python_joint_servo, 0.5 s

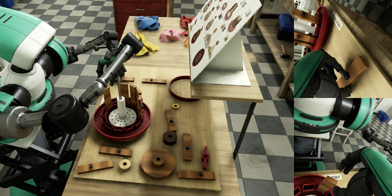R joints 120 10 -81 72 143 -105 -68, 401 49 203, -11 -13 -99, -84 54 2, 34, tips 15 22 125, 23 71 125, 6 71 125, -10 41 62, -22 39 57. L joints -2 53 35 128 98 -89 -75, 403 308 27, 40 -1 -92, 2 100 0, 13, tips 15 -28 125, 15 -69 126, 6 -43 73, -10 -40 65, -21 -39 59. Torso joints 153. Base. Camera 652 -749 826, -8 75 -66, 99 10 -1
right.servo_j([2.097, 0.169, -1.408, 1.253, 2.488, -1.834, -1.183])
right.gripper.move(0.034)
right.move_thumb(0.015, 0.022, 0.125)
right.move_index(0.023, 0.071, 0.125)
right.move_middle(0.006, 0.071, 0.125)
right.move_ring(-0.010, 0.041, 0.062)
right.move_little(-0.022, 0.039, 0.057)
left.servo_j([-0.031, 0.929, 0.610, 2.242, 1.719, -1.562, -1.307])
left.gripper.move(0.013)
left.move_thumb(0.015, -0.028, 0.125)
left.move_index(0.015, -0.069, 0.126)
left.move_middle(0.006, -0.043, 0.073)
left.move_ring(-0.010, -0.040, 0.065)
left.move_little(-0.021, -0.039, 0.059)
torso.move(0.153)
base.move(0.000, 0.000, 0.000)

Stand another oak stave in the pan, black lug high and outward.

right.servo_j([2.118, 0.199, -1.371, 1.201, 2.458, -1.504, -1.052])
right.move_middle(0.007, 0.071, 0.125)
right.move_ring(-0.010, 0.040, 0.066)
right.move_little(-0.021, 0.039, 0.060)
left.servo_j([0.110, 1.053, 0.557, 2.159, 1.837, -1.525, -1.131])
left.gripper.move(0.000)
left.move_thumb(0.016, -0.040, 0.122)
left.move_index(0.017, -0.054, 0.122)
left.move_middle(0.006, -0.043, 0.068)
left.move_ring(-0.010, -0.040, 0.060)
left.move_little(-0.020, -0.041, 0.055)
